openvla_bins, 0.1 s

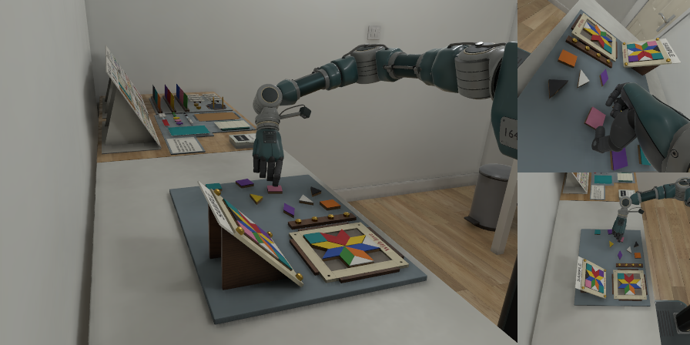R 39 28 1111, -3 93 36, 6 36 -93, 27, tips 16 18 107, 16 76 108, 7 44 74, -10 40 66, -21 39 59. Base. Camera 1287, 2 -93 -37

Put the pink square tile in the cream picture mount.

128 132 130 128 128 128 72 128 128 128 128 128 128 128 128 128 128 128 128 128 128 128 128 128 128
